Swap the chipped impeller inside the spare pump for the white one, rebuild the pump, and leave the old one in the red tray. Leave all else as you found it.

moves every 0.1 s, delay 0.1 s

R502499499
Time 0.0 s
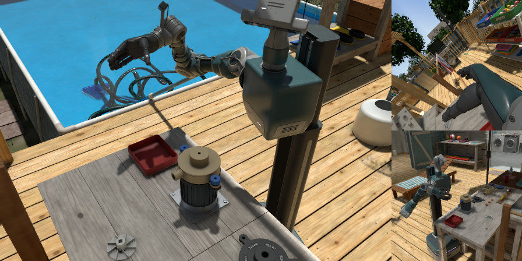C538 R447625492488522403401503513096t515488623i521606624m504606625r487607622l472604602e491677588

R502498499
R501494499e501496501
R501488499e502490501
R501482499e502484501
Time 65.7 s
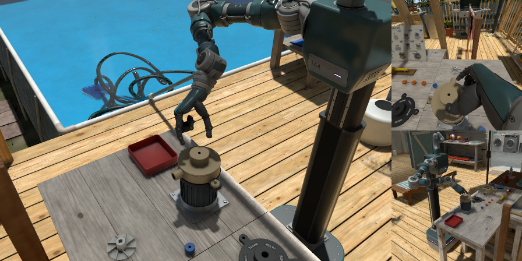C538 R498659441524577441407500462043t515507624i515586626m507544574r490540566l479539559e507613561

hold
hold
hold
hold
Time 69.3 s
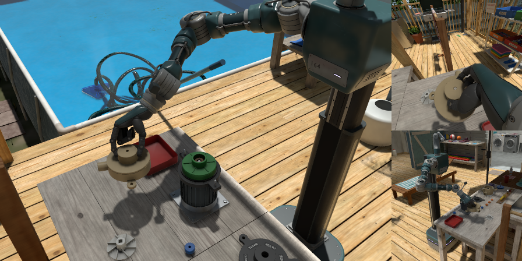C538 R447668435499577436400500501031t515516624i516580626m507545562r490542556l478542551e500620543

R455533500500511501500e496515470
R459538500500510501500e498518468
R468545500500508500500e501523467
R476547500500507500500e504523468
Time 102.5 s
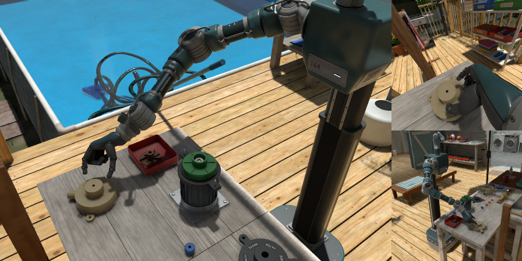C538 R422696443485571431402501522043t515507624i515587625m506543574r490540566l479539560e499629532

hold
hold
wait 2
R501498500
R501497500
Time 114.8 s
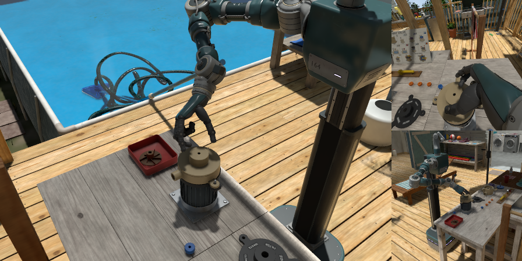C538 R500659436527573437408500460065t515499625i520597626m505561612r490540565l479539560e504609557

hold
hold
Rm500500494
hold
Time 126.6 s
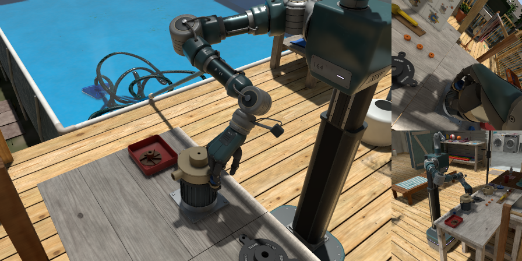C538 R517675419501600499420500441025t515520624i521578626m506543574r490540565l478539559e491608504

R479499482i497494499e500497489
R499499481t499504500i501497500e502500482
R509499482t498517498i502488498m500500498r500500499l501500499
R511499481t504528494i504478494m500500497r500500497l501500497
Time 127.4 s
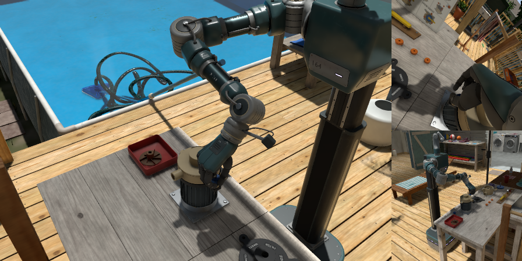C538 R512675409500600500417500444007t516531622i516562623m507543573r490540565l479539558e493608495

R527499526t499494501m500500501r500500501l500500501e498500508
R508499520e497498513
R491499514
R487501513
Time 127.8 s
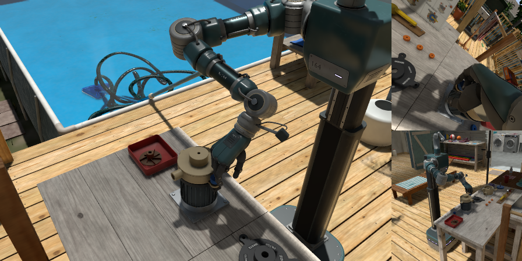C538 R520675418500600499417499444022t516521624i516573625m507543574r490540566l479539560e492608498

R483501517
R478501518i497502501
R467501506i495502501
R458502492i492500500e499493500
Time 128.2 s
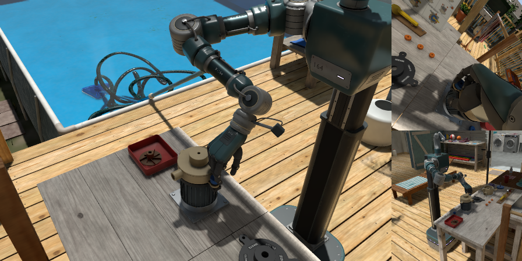C538 R518675419501600498420500440023t515521624i522574626m507543574r490540566l479539560e491608504

R478501483i494495499
R499499481i499498499
R509499482t497505499
R511499480i501500500
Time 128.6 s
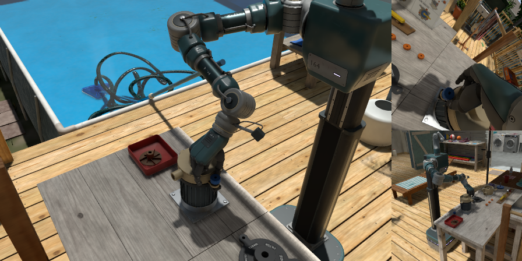C538 R507675417500600500417500444028t513515625i514574626m507543574r490540566l479539560e491606504

R511499480t506509500
R513499484t506512500
R525499502t504512499e502502491
R536500520t501502500e501504499
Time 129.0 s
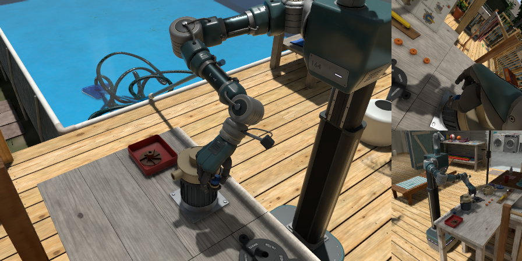C538 R511675410500600500417500444023t515521624i515574626m507543574r490540566l479539560e493608496

R526499525t500497500e499502507
R507500520
R491500514
R487501513
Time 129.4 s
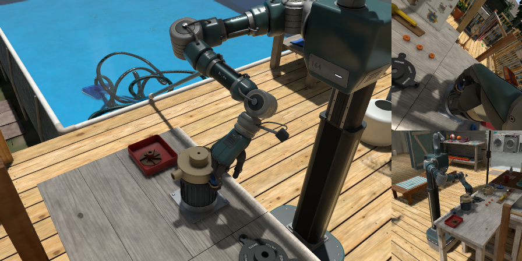C538 R520675418500600499417499444022t515521624i515574626m507543574r490540566l479539560e492608498

R483501517
R478501518
R467501506i494502499e498493512
R458502493i492499498e499491499
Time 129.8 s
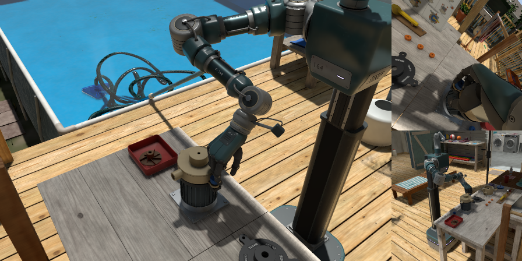C538 R518675419501600498420500440023t515521624i522574626m507543574r490540566l479539560e491608504

R478500483i496494499e501498487
R499499481t498501500i500499500e502501482
R509499482t496504500
R511499480t501506500
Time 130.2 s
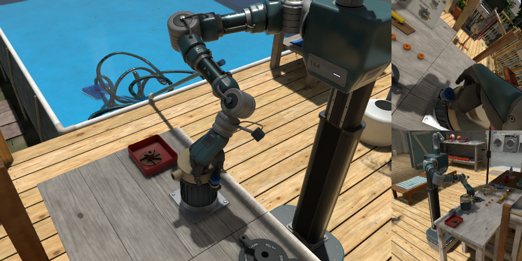C538 R507676417500600500417500444028t513515624i514574625m507543574r490540566l479539560e491606503

R511499480t506509500
R510499485t507512499
R508499506t505512499
R506500526t501502500
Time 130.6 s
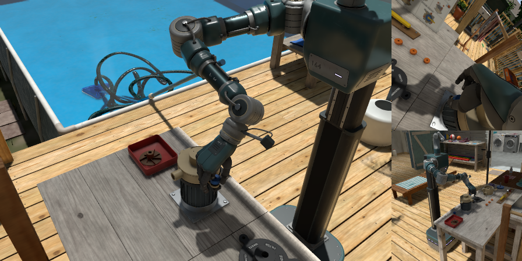C538 R511675410500600500418500443023t515521624i515574625m507543574r490540566l479539560e492607496

R504499526t499497500
hold
hold
hold
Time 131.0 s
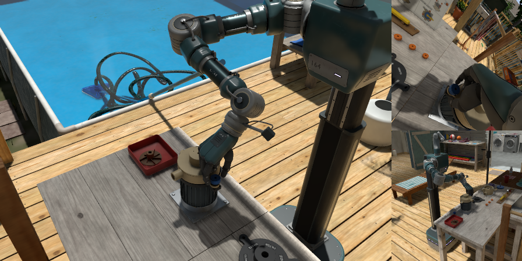C538 R512675418500600499417499444022t515521624i515574625m507543574r490540566l479539560e491607502

hold
hold
R500499501
hold
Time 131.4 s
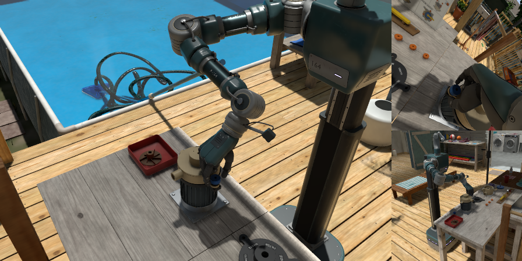C538 R512675417500600500417500444023t515521624i515574625m507543574r490540566l479539560e492607502

R500500500
R501500500
hold
hold
R508500492e501498489
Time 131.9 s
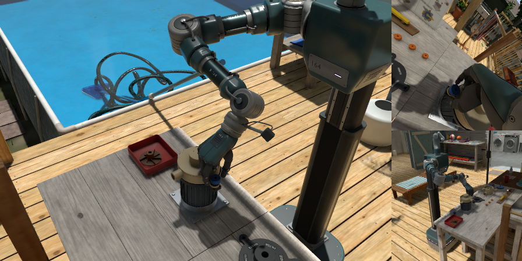C538 R512675418500600500417500444023t515521624i515574625m507543574r490540566l479539560e491607502

R514500486
R522499491
R525499502
R516499511
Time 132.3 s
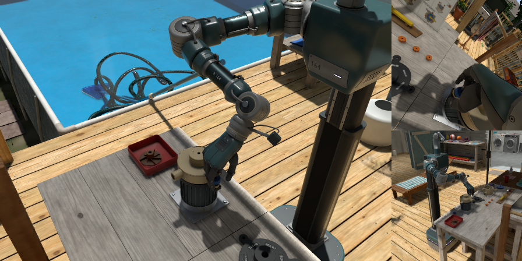C538 R516675414500600500417500444023t515521624i515574625m507543574r490540566l479539560e492608496

R502500514
R491500515
R487501515
R483501518i498499500e496493523
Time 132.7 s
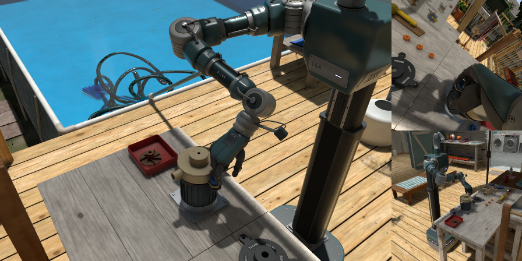C538 R519675418500600499418500442023t515521624i518574625m507543574r490540566l479539560e492608501

R478501518i497500500
R467502506
R457502493i493500500
R477500485i494494499
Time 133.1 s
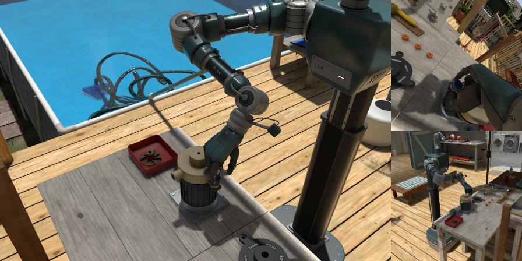C538 R510676420500600500418500442024t515521624i517575626m507543574r490540566l479539560e491606507

R499498482i499499500e501498483
R509499482t496505500e502499481
R511499480t500507500e503501479
R512499480t505509500e504503479
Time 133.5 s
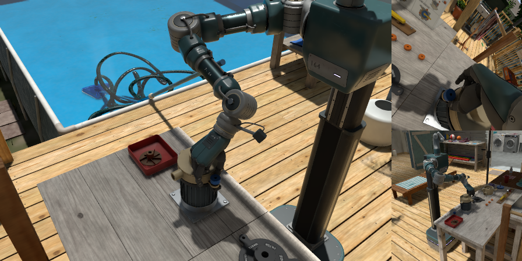C538 R507675416500600500417500444029t509514624i515573626m507543574r490540566l479539560e491606502

R513499484t507512500e504503482
R525500502t506512499e502503492
R536500520t502503500e501506500
R527499525t500498500e499504508
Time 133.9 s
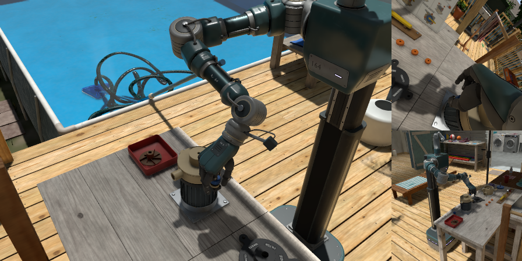C538 R514676410500600500417500444020t515523624i515574626m507543574r490540566l479539560e493607495

R507499520t499496500e497499514
R491500515
R486501514
R482501517i498500499
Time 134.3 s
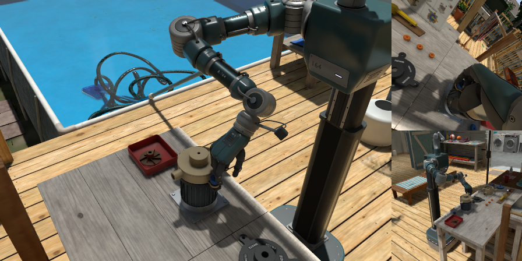C538 R520675418500600499418499443022t515521624i517573626m507543574r490540566l479539560e492607499

R478501518
R467502506
R461502492i493494499e499494500
R480499481i497494499
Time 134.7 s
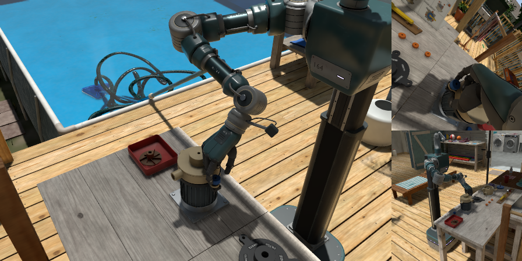C538 R510676421500600500418500443024t515520624i516575625m507543574r490540566l479539560e491606507

R498499480i499498500
R509500482t496505500
R511499481t501507500i501500501
R512499481t506509500
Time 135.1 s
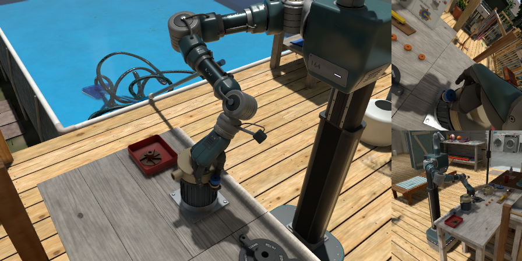C538 R508676415500600500417500444030t509513624i514573625m507543574r490540566l479539560e492606500

R514499484t508512500
R525500501t505512499e502502491
R535500519t501503500e501504499
R526499525t499498500e499502507
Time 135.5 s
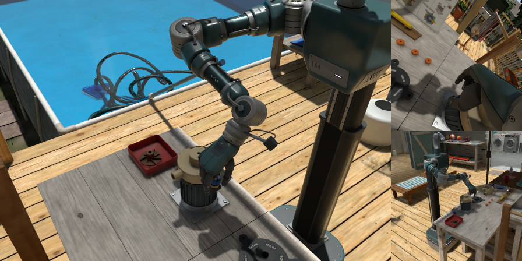C538 R514676410500600500417500444020t516523624i515573626m507543574r490540566l479539560e493607495

R507500521t499496500e497499514
R491500515
R486500513
R482501517i498500499
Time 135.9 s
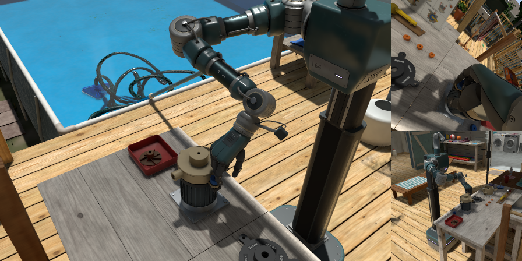C538 R520675418500600499418499443022t515521624i518573626m507543574r490540566l479539560e492607499

R478501518i496502499
R467501506
R457501492i492501499e499493500
R477500484i494494499
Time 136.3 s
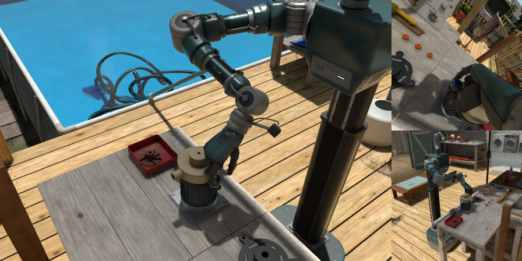C538 R510676420500600500418500442024t515521624i516576625m507543574r490540566l479539560e491606507

R499499481i499498500
R509499482t496505499
R511499480t500507499i501499500
R512499480t505509500
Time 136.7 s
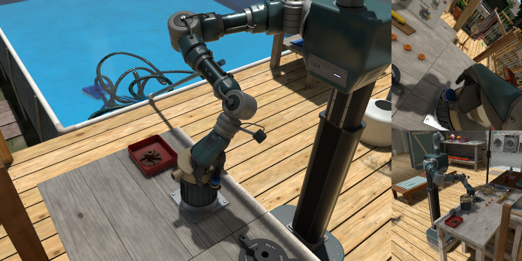C538 R507676416500600500417500444029t510514624i514574625m507543574r490540566l479539560e491606502

R514499484t507512500
R525500502t505512499e502501491
R535500520t501503500
R526499525t499498500
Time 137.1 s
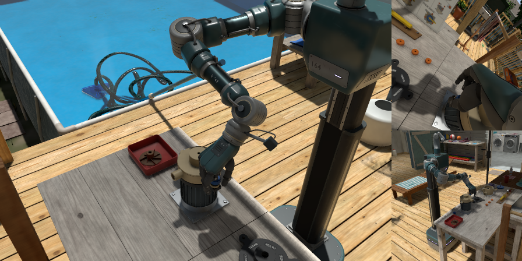C538 R516676412500600500417500444019t516524624i515573625m507543574r490540566l479539560e493607495

R507500520t499496500
R491500514
R486501514t500498500
R483501517
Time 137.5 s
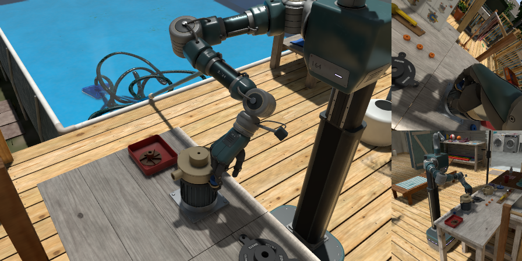C538 R519675418500600499418499442022t515521624i518572625m507543574r490540566l479539560e492607501

R478501518i496502500e497494521
R467501506i494502500e498492511
R457502494i491499499e499494502
R474500488i496494499e500497494
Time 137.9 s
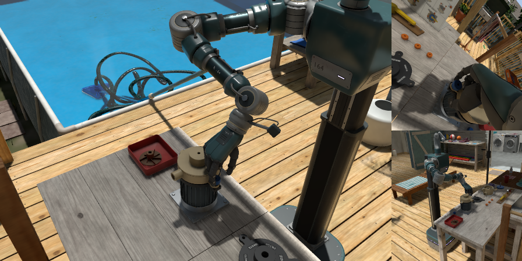C538 R513675420500600500419499442026t515520624i517578626m507543574r490540566l479539560e491605506

Rt498502500i500498500
Rt495508500i501499500
Rt494508499
R500499498t496509499
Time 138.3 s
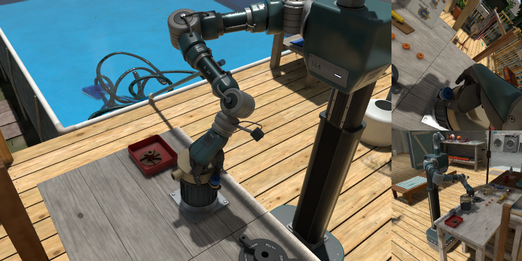C538 R506676418500600500417500444028t517515625i515573625m507543574r490540566l479539560e491605505

R503500495t496509499
R506499489t496509499
R509499484t498510499
R510499481t503510499
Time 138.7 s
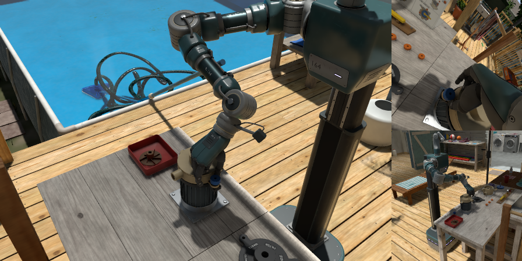C538 R507676416500600500417500444026t508517624i515573625m507543574r490540566l479539560e491606501

R511499480t508511499
R514499483t511514499
R525499499t510516499e502501490
R535500518t505506500e501502498
